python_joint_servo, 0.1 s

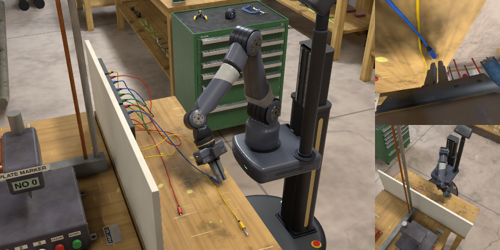R joints -26 27 95 41 62 -107, 378 300 30, -22 53 -82, -93 -38 1, 7. Torso joints 426. Base. Camera 890 1478 1051, -27 -80 -53, -94 33 -3
arm.servo_j([-0.457, 0.477, 1.659, 0.711, 1.082, -1.867])
arm.gripper.move(0.007)
torso.move(0.426)
base.move(0.000, 0.000, 0.000)

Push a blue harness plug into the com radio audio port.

arm.servo_j([-0.466, 0.496, 1.677, 0.729, 1.043, -1.888])
arm.gripper.move(0.008)
